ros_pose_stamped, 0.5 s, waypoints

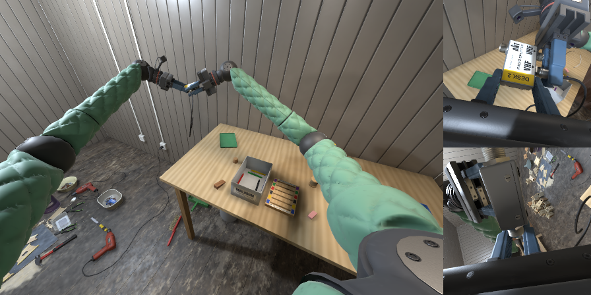R 919 -179 444, 22 88 -41, -10 -40 -91, 17. L 979 -174 445, -22 -88 -42, -97 24 0, 50. Camera 150 -37 686, 74 -30 -60, -37 -93 0
right_pose: {position: {x: 0.9192, y: -0.1792, z: 0.4445}, orientation: {x: -0.833, y: 0.104, z: -0.065, w: 0.539}}
right_gripper: {position: 0.0170}
left_pose: {position: {x: 0.9793, y: -0.1739, z: 0.4452}, orientation: {x: 0.518, y: -0.664, z: 0.330, w: 0.426}}
left_gripper: {position: 0.0496}

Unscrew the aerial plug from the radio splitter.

right_pose: {position: {x: 0.9194, y: -0.1768, z: 0.4389}, orientation: {x: -0.921, y: 0.113, z: -0.046, w: 0.370}}
right_gripper: {position: 0.0320}
left_pose: {position: {x: 0.9786, y: -0.1760, z: 0.4589}, orientation: {x: 0.572, y: -0.729, z: 0.232, w: 0.296}}
left_gripper: {position: 0.0396}
